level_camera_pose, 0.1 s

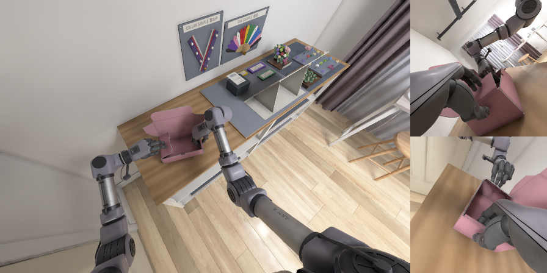R -25 675 339, 0 100 -3, -98 -1 -22, 3, tips 14 38 123, 21 56 123, 5 57 123, -12 43 56, -28 40 51. L -226 633 281, 55 71 44, -68 68 -27, 49, tips 15 -16 124, 24 -81 126, 5 -78 125, -11 -40 66, -27 -37 60. Base. Camera 1490, 0 87 49, 100 0 0
R494669335500600497402499478003t500500500i500500500m500500500r500500500l500500500 L444658320555571544432568473049t500500500i500500500m500500500r500500500l500500500 B500500500

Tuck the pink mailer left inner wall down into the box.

R494670335500600497402499479000t506534482i499488495m500483490r500499501 L446662321544579543424558471053t500502500i500497500m500498500l500500499
